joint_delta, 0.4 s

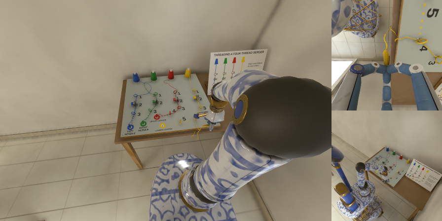R joints 44 -2 22 134 -9 45 12, 331 -143 868, 1 -14 -99, 88 -46 7, 0, tips 0 -7 133, 7 4 134, -6 4 132. Torso joints 408. Base. Head -6 51. Camera 15 143 1426, 62 -7 -78, -11 -99 0

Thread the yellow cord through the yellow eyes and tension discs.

R460560527486393471664500t500504498i497496497m503498498 B500500500 E501500
